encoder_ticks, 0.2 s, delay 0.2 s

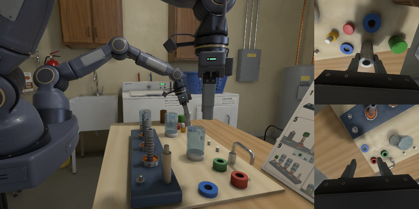R joints -12 32 -32 79 -3 68 16, 520 -330 204, 0 0 -100, 49 87 0, 57. L joints -7 64 -6 52 -12 49 -11, 707 138 72, 28 -11 -95, 34 94 0, 36. Torso joints 572. Base. Camera 315 -646 280, 27 95 -17, 96 -27 0
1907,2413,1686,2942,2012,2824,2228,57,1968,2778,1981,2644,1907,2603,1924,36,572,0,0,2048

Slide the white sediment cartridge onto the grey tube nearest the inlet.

1907,2413,1686,2943,2012,2824,2228,57,1921,2674,1979,2668,1906,2685,1944,26,572,0,0,2048
